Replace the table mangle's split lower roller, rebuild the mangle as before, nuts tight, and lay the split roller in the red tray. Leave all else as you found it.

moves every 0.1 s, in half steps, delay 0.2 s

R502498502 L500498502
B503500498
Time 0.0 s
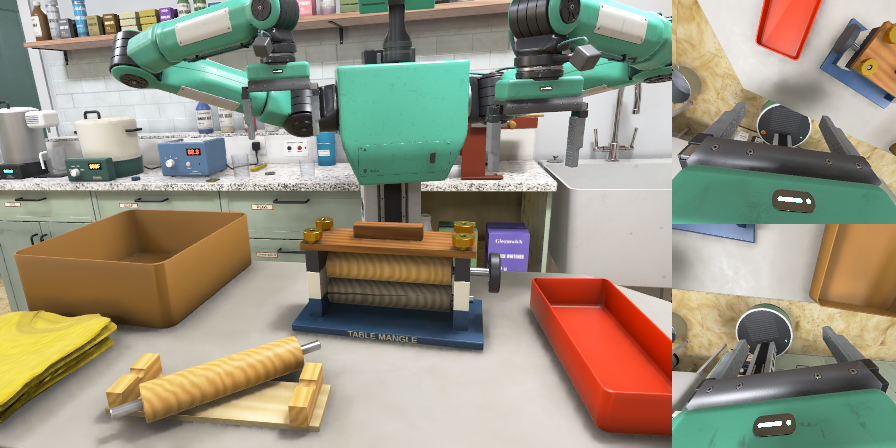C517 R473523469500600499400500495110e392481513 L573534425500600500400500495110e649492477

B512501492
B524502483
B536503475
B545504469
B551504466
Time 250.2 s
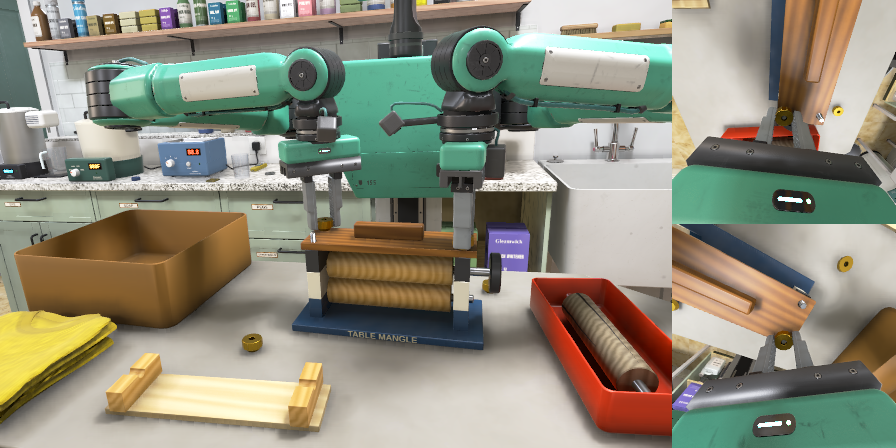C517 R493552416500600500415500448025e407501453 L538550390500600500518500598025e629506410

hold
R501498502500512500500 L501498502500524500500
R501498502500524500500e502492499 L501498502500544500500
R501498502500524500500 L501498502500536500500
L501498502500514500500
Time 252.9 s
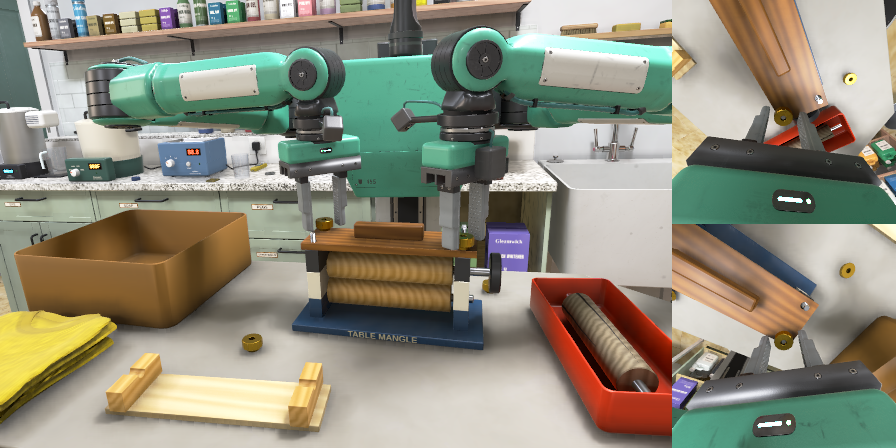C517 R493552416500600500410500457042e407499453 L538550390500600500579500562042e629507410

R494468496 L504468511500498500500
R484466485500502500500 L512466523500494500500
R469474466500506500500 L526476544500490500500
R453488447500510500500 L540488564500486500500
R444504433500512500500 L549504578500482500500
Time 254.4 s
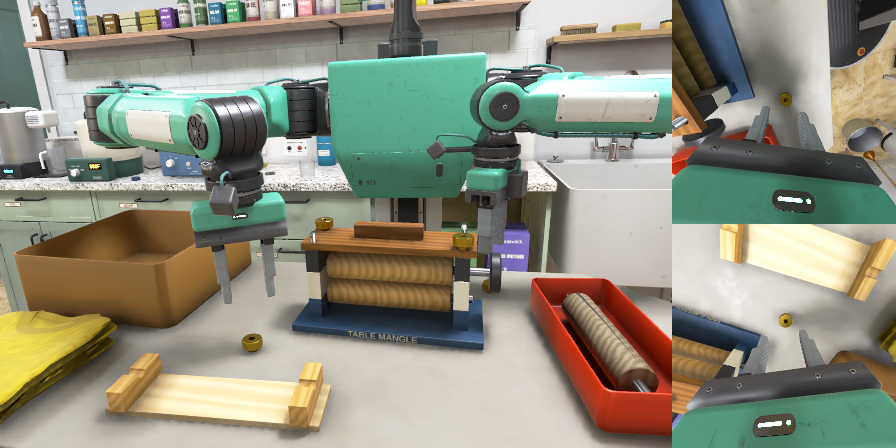C517 R468568387500600500404500472045e404509455 L558567423500600500560500580042e651516420

R501510502
L501502502
hold
hold
hold
R501512502500500500496 L502512499498500501500
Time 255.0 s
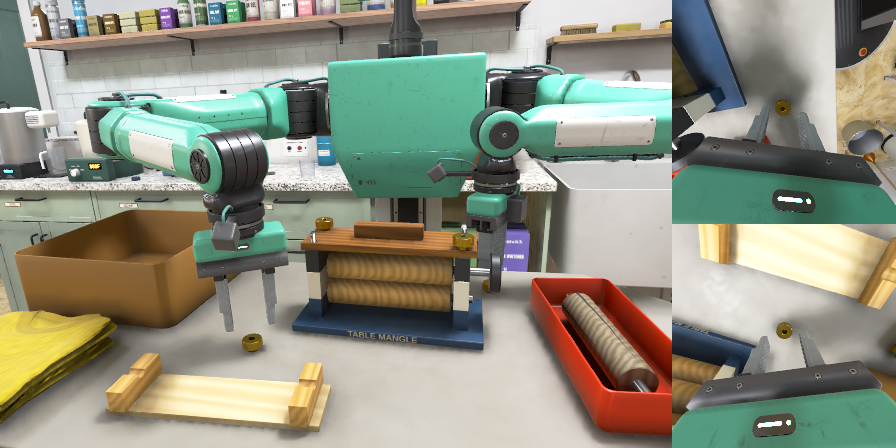C517 R467576386500600500404500472045e404513455 L559574423500600500560500580042e651520420

R501526502 L501526497
R500534500502500499500 L502534499
R500530500500500500493 L502530499500500500492
R499520503500500500500 L503520501
R499510504 L501510502
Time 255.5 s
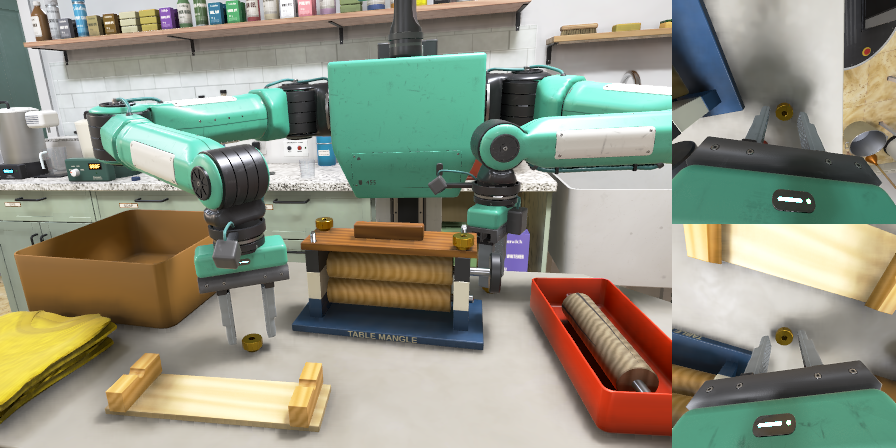C517 R467581386500600500404500472034e405515455 L559580423500600500560500580042e651522421

hold
hold
R500498500500500500480 L501498502500500500480
hold
R501498502
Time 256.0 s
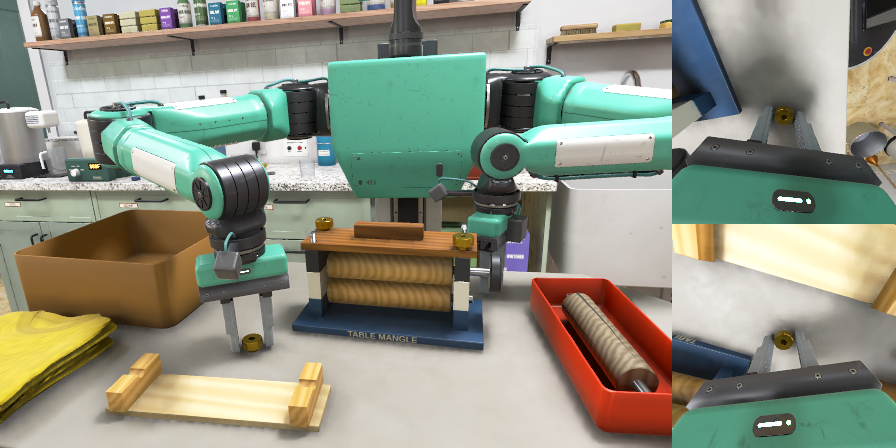C517 R467584386500600500404500472026e405516455 L559582423500600500560500580026e652524421

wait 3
R501484502 L501486502
R501468504 L498470501e501476496
R507444508500496500500 L495446498498498501500e495464493
R515426514500492500500 L490426491498496501500
R526414520500486500500 L483414483500492500500
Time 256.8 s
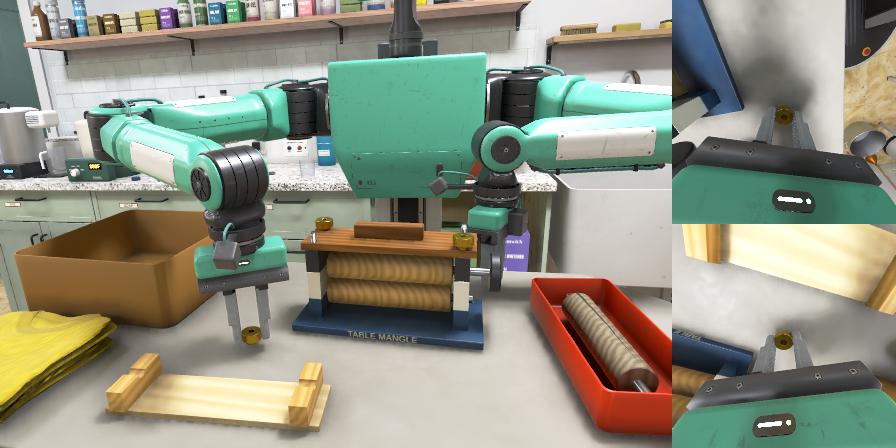C517 R468578387500600500404500471025e404514455 L558576422500600500559501581025e651520420

R533412528500482500500e507458495 L475410473500488500500
R542412534500476500500e509454495 L468412465500484500500
R548416538500474500500 L464416460500482500500
R550418539500472500500 L463420456500482500500
R551422541500472500500 L460422455500482500500
